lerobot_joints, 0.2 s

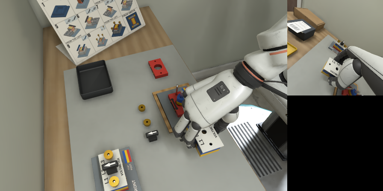R joints -13 -8 139 -37 18 37, 507 93 913, -1 -1 -100, 100 0 -1, 48, tips 21 31 176, 34 100 178, 9 100 178, -14 60 79, -31 59 72. Torso joints 468. Camera 712 296 1426, -15 -59 -79, -95 30 -5
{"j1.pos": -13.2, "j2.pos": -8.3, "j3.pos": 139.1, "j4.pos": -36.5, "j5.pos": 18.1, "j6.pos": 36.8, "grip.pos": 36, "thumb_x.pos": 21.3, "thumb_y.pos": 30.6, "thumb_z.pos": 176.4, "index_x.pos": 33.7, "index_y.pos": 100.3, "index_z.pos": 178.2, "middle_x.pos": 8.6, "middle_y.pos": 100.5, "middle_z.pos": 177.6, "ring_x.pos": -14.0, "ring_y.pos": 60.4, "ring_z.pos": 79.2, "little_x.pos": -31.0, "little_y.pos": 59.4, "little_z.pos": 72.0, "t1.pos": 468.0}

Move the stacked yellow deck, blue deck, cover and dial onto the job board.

{"j1.pos": -13.3, "j2.pos": -5.0, "j3.pos": 140.8, "j4.pos": -47.4, "j5.pos": 13.0, "j6.pos": 51.2, "grip.pos": 25, "thumb_x.pos": 22.5, "thumb_y.pos": 50.1, "thumb_z.pos": 172.5, "index_x.pos": 32.7, "index_y.pos": 89.7, "index_z.pos": 176.1, "middle_x.pos": 8.2, "middle_y.pos": 90.9, "middle_z.pos": 174.6, "ring_x.pos": -14.2, "ring_y.pos": 60.8, "ring_z.pos": 78.8, "little_x.pos": -30.4, "little_y.pos": 59.3, "little_z.pos": 71.9, "t1.pos": 468.1}
